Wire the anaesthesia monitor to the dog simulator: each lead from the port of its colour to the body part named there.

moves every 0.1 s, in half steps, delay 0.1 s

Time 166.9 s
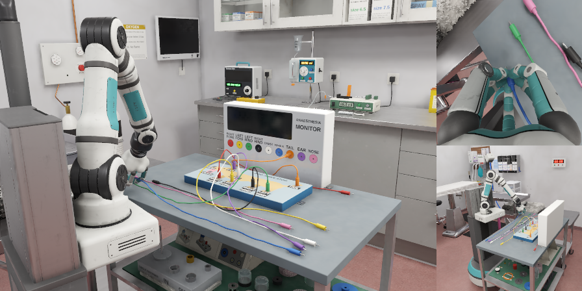C515 R415618595461582542563556447010t500488643i511496642m509510643r491510643l489496642e428491499

R585438537509490481500
R596444545506486476500
R602454547501484472500
R604464549495480466500
R604470549491478462500
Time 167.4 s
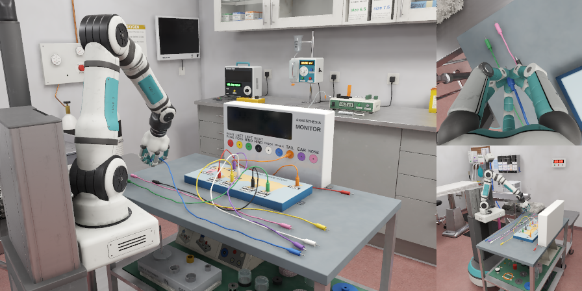C515 R440603607474587542580544458010t500488643i511497642m509510643r491510643l489496642e432492501

R605476547486476456500
R606484543481474449500
R600492538477474445500
R593500531474476445500
R585510524471480442500
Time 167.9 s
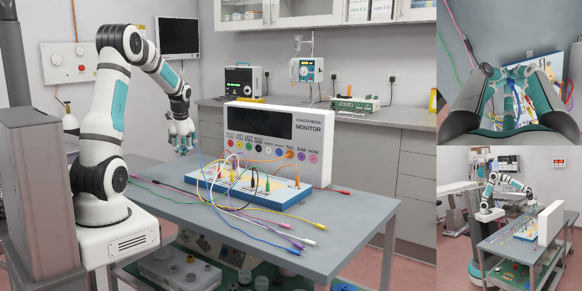C515 R467600617504597525597503475010t500488643i511497642m509510643r491510643l489496642e436497513

R576522516470482444500t500509495i485505491m489487490r512487490l514505491
R563536510472484454500
R549548505475488465500
R528550501483494480500
R510542498491498492500t500510494m488487489r512486489l515505490
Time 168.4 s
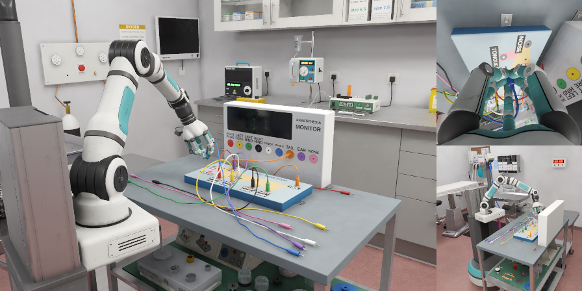C515 R488607622544590503590457496010t500488643i510496643m509510643r491510643l489496642e438507530

R501522496
R498508496498500499500
hold
hold
hold
